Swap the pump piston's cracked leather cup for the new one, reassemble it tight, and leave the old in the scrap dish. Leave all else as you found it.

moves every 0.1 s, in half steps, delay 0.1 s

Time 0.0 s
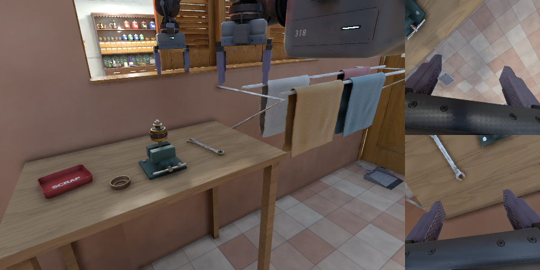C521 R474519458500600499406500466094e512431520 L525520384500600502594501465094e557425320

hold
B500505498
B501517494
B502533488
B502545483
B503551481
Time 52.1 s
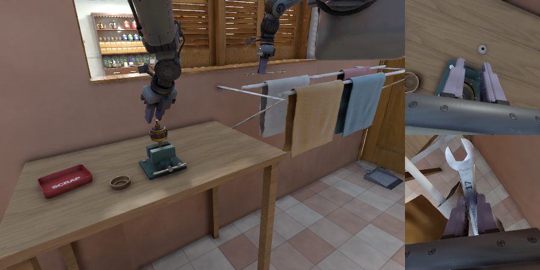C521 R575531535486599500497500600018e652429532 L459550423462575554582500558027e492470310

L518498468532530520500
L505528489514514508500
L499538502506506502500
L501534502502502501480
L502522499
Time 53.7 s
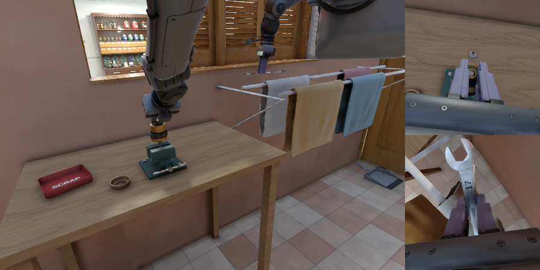C521 R575531535486599500497500600018e652429532 L462547417466559573591500542017e501474298

L503454503500502500500
L525464520500506500500
L553478540500508500500
L572508554500510500500e471502535
Re500500500 L578534560502512499500e460508551
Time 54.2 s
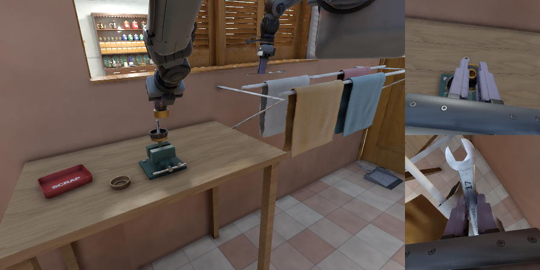C521 R575531535486599500497500600018e652429532 L470539423469559575593501538017e498472301

L573558557502510499500
L565574548500508500500
L553588538500508500500
L541596531500506500500
L529602521500504500500
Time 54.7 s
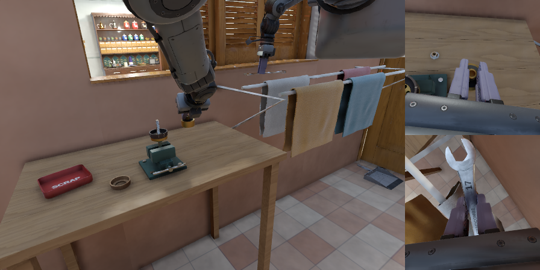C521 R575531535486599500497500600018e652429532 L488558436476559577596500530017e489484317

L519602512500504500500e492558550
L509586505e495544538
L502562501
L501542498500502500500
L500528500500502500514
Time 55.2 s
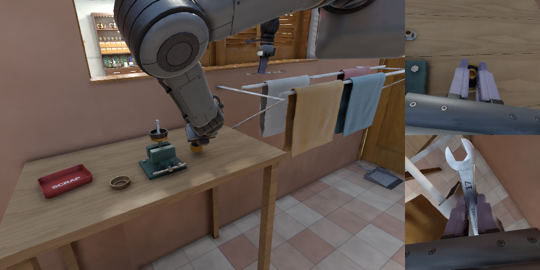C521 R575531535486599500497500600018e652430532 L492582439478559578596500527017e488495326

L498514499
hold
hold
hold
L500502500
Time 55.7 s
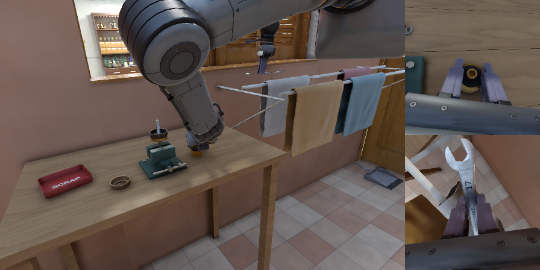C521 R575531535486599500497500600018e652430532 L491583439478559578596500527031e488496326

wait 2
L502484501
L501462498
L495434496500498500500
L489414495500496500500
L479402488500496500500e504438457
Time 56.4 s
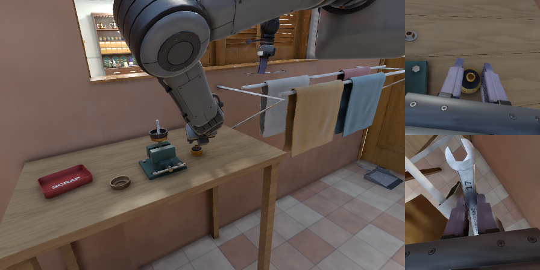C521 R575531535486599500497500600018e652430532 L491573438478559578596500528031e488489321

L467398476500496500540e513434448
L450406463502494501540e525440434
L437420452502492501540
L423442442500490500540
L416468438500488500540
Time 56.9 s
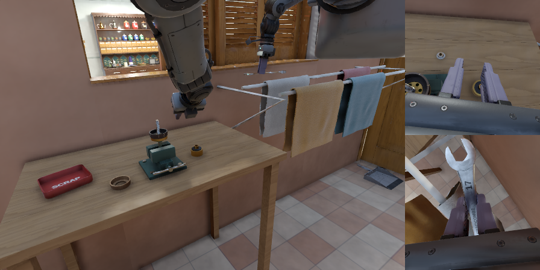C521 R575531535486599500497500600018e652430532 L478548429472558577594500534031e496475304

L421508442502488501540
L437542452502490501540
L466556473500494500540
L487558488500498500540
L500544500
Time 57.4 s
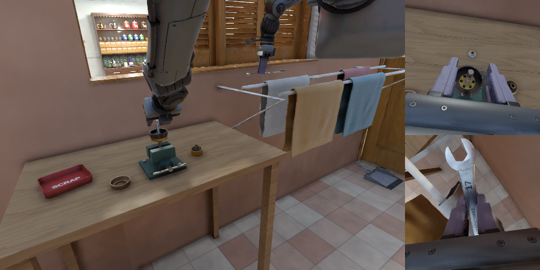C521 R575531535486599500497500600018e652430532 L462556417466557575591499541068e499477300

L502534501499500502487e489510516
L499518502e490500512
L500506500
L500500500
hold
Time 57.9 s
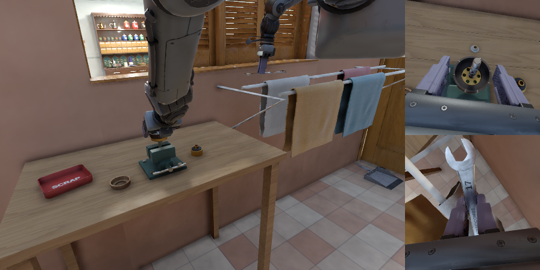C521 R575531535486599500497500600018e652429532 L462561417466557575591500541059e497478302

hold
hold
hold
L500480500
L500456500
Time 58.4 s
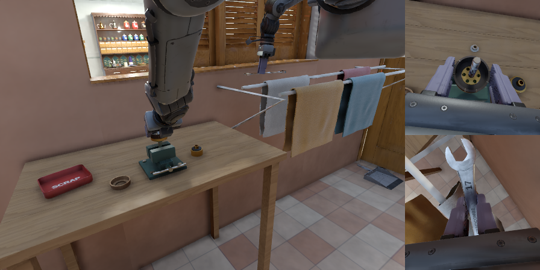C521 R575531535486599500497500600018e652430532 L462559417466557575591500541056e498478302

L500444500
L496442499501498498500
L478448489501496498500
L457458477500492500500
L429478458500488500500
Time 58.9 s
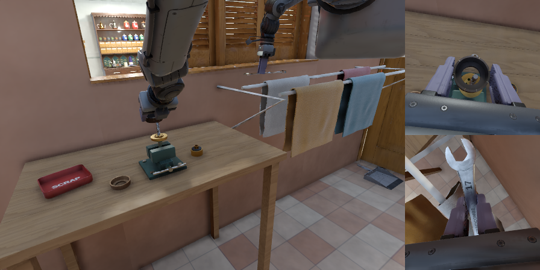C521 R575531535486599500497500600018e652430532 L457545414464557573590500544056e502473296

L407496446500488500500
L399512439500488500500
L396520441499488502500
L398528441499488502500e485500514
L400532442500488500500e482500520
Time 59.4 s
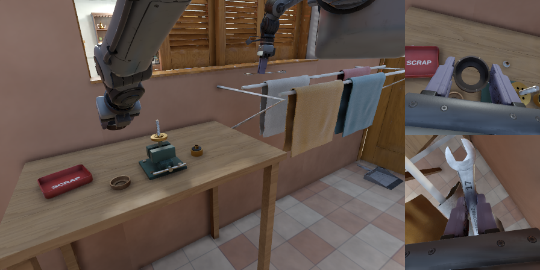C521 R575531535486599500497500600018e652429532 L430548398455557569584500554056e502474297

L402538442500488500500e478506525
L408550444500488500500
L416562451500488500500
L429572458500488500500
L454566472499492502500
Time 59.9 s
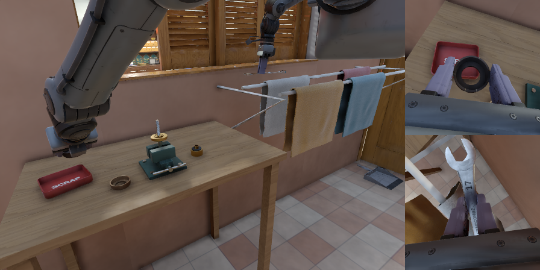C521 R575531535486599500497500600018e652430532 L406563384449557564578499563056e495479306

L479554486499494502500
L493532496
hold
L500500500
hold
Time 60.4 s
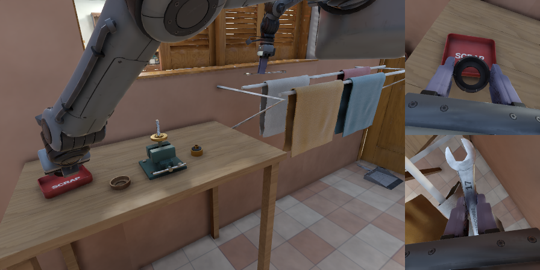C521 R575531535486599500497500600018e652430532 L403570382447557562576500565056e493483310

L499502502
L487506517
L472510533
L457516548
L451522554
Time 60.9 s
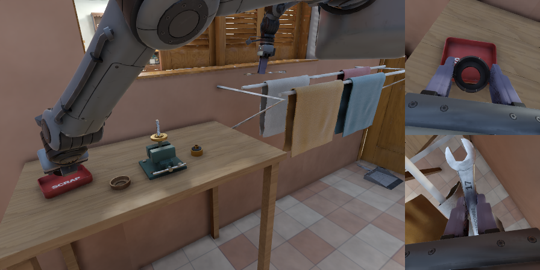C521 R575531535486599500497500600018e652430532 L397573388447557562576500565056e489487318

L456532550
L465542540
L481550522
L494550507
L501540498
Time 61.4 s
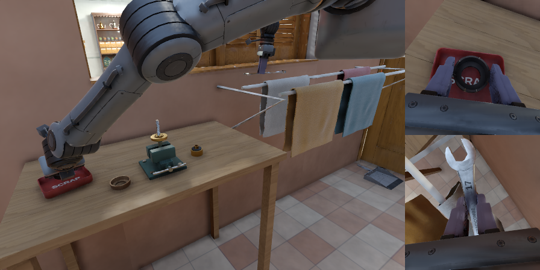C521 R575531535486599500497500600018e652430532 L389584397447557562576500565056e486499336

L501530498500500500511
L500516500
hold
hold
hold
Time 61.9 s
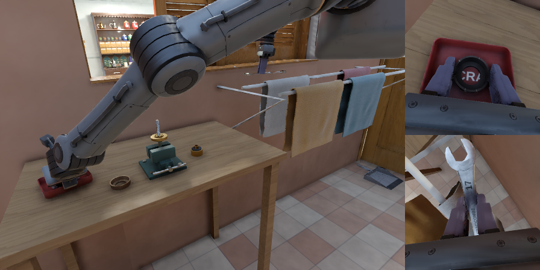C521 R575531535486599500497500600018e652430532 L389588397447557562576500565067e487503338

hold
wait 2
L500480500
L502460501
L520448497500502500500
L547450495500506500505
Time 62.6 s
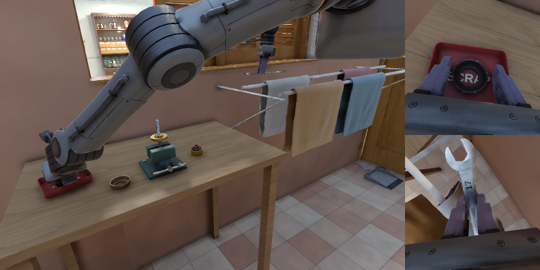C521 R575531535486599500497500600018e652430532 L390583397447557563576500565067e486496331

L578460491500508500500e513438420
L596472491500508500500
L602482492501508498500
L604488493501510498500
L604494493500510500500
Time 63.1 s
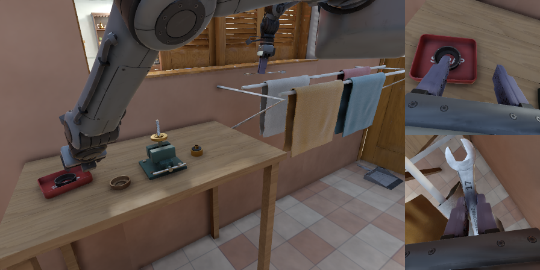C521 R575531535486599500497500600018e652430532 L414574394451557566580500560072e493483310

L598502493500508500500
L574510495501508498500
L547514497
L521510500500504500500
hold
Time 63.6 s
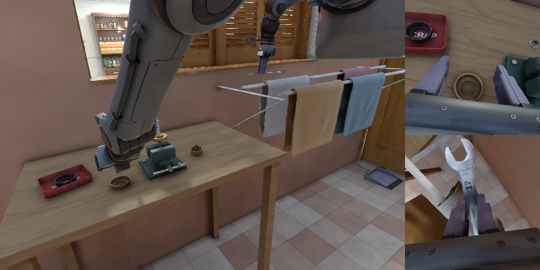C521 R575531535486599500497500600018e652430532 L434575393455558568584500555072e498482302

hold
hold
L501522498
L502546494
L502550494
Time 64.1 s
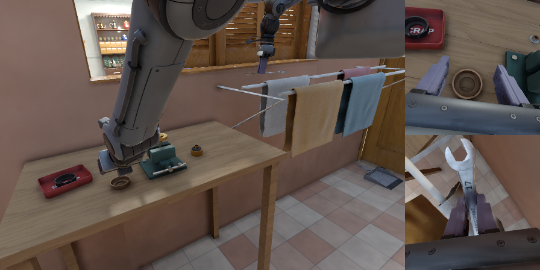C521 R575531535486599500497500600018e652430532 L434580392456558569584500554072e497485304

L499544496
L499536498
L500526500
L500514500
hold
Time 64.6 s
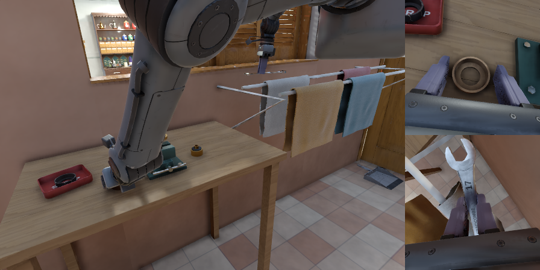C521 R575531535486599500497500600018e652430532 L434589392456558569584500554072e496490308

hold
L500498500500500500483
L500500500
hold
hold
hold
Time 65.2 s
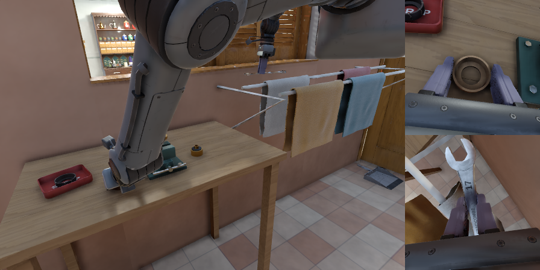C521 R575531535486599500497500600018e652430532 L434589391456558569584500554057e496490308

hold
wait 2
L500478500
L499452502
L499424502
L505404506500502500500
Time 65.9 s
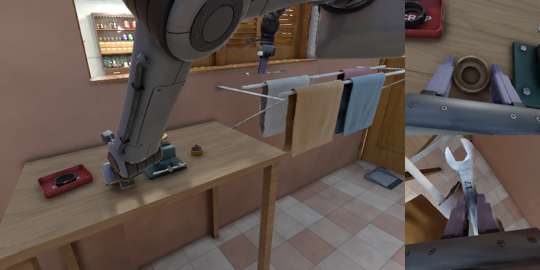C521 R575531535486599500497500600018e652430532 L434582392456558569584500554057e498484303

L518396516500504500500
L533398528500506500500
L548408543500506500500
L557418554500508500500
L565432563501510498500
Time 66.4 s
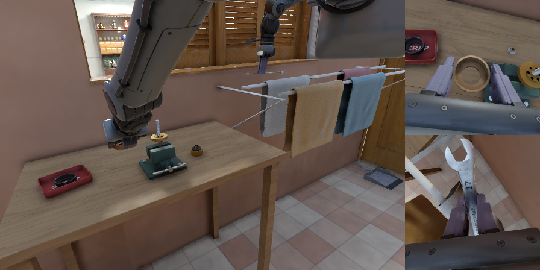C521 R575531535486599500497500600018e652430532 L443555399459558570586501550057e505476294

L570444566501510498500
L573460565502510501500
L568480559502510501500
L543512538
L516536515500504500500e481504522
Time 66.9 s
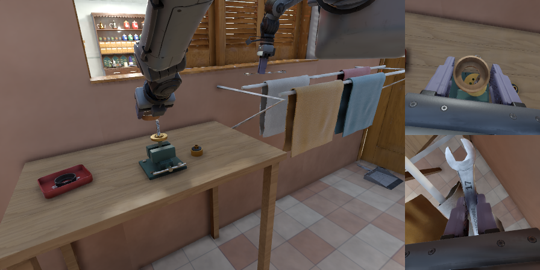C521 R575531535486599500497500600018e652430532 L461544416465557574591500542057e502476296

L501546502e484506518
L498546499e490516514
L500546500e490516514
L502538501e490510514
L500522500e496510507
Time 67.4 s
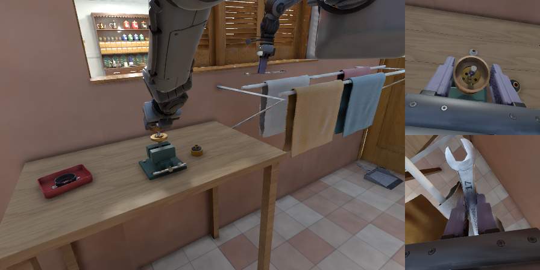C521 R575531535486599500497500600018e652429532 L462556417466557575591500541057e499478301

hold
hold
hold
L498502499
L498504499
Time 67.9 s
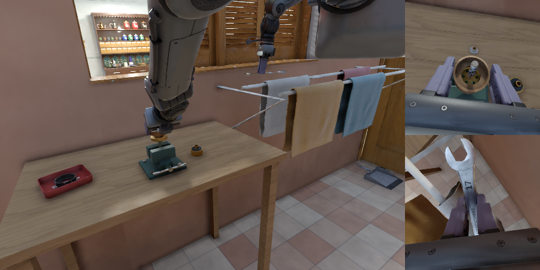C521 R575531535486599500497500600018e652429532 L462558417466557575591500541057e499479301

L500506500
L500506500
L499506502
L499506502
L500506500
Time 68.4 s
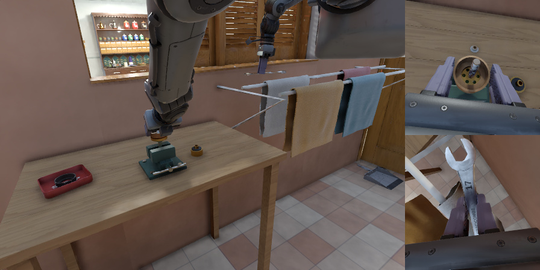C521 R575531535486599500497500600018e652429532 L462560417466557575591500541057e498480301

L501508498
hold
L500504500
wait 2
L500504500498500499517
hold
L500502500
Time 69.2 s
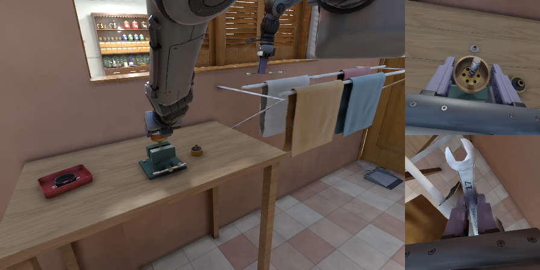C521 R575531535486599500497500600018e652429532 L462561417466557575591500541057e498480302

hold
hold
hold
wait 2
L500478500
L500456500
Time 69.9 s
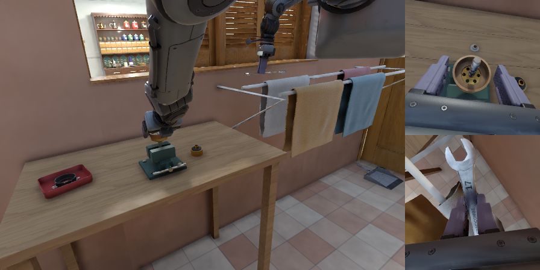C521 R575531535486599500497500600018e652429532 L462560417466558574591500541074e499479301

L498438499
L505434506500500500464
L532446526500504500500
L563466548500510500500
L580496563500512500500e468500539
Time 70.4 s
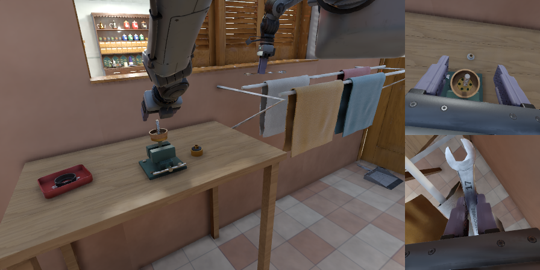C521 R575531535486599500497500600018e652429532 L467545420468558575592500539068e500476299

L584526564499512498500e460512553
L576552560498512499500e460530557
L568570551500510500500e466542561
L553586538500508500500
L538592526500506500500
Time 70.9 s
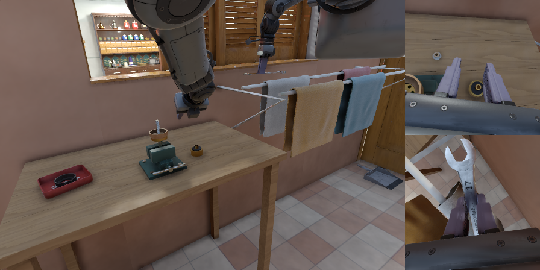C521 R575531535486599500497500600018e652429532 L487557436476558578596500529038e490485315

L521578514
L509554505500502500500
L502528501
hold
L498500499
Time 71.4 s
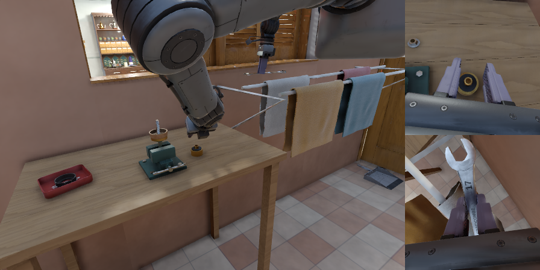C521 R575531535486599500497500600018e652430532 L492572439478559578596500527038e489492321

hold
L500502500500500500491
L500518500
L499534502
L499538502
L500534500
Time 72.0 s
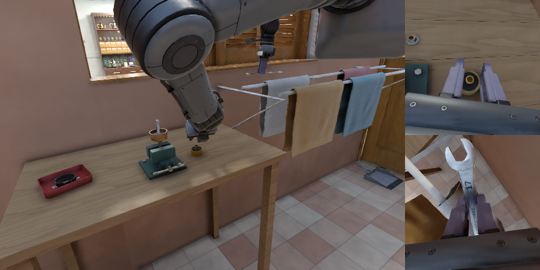C521 R575531535486599500497500600018e652430532 L491577439478559578596500527029e489496323

L501528498
L500522500
hold
hold
hold
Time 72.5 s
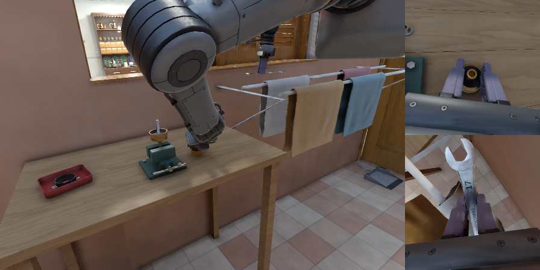C521 R575531535486599500497500600018e652430532 L491583439478558578596500527029e490498324

L498500499500500500479
L500502500
Le496496505
hold
hold
hold
